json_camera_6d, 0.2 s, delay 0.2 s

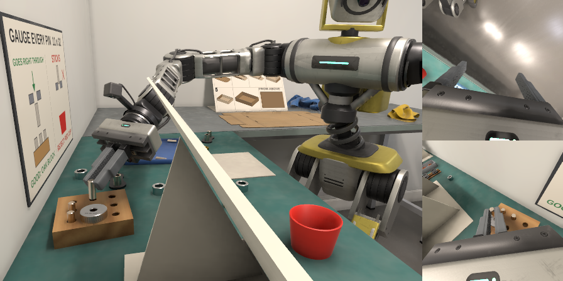R -187 64 489, -35 70 -62, -92 -14 37, 10. L 501 57 345, -3 96 28, 71 22 -67, 110. Base. Camera 1096, 3 -96 -28
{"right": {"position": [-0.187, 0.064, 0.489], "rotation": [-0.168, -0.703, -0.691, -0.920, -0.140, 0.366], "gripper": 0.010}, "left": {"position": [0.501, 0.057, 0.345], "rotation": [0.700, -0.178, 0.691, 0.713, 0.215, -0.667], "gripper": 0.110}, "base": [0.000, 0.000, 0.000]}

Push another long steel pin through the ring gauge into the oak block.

{"right": {"position": [-0.189, 0.079, 0.494], "rotation": [-0.170, -0.711, -0.682, -0.920, -0.134, 0.368], "gripper": 0.000}, "left": {"position": [0.501, 0.057, 0.345], "rotation": [0.700, -0.178, 0.691, 0.713, 0.215, -0.667], "gripper": 0.110}, "base": [0.000, 0.000, 0.000]}
